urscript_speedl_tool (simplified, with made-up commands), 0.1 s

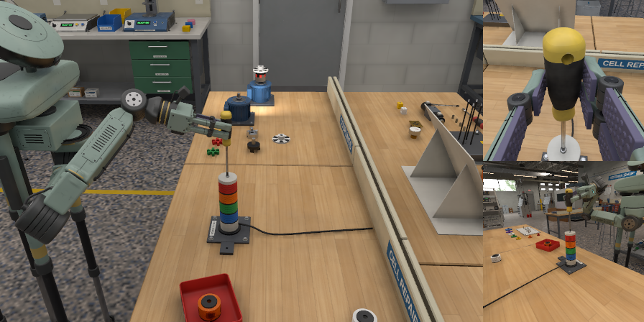R -59 489 1059, 96 29 3, 3 0 -100, 32. Base. Camera 848, -1 49 87, 100 2 0

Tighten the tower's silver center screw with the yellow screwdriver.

speedl(in_tool([0.000, 0.000, 0.000, 0.00, 0.00, 0.00]), a=5)
rq_move(203)
set_base([0.000, 0.000, 0.00])
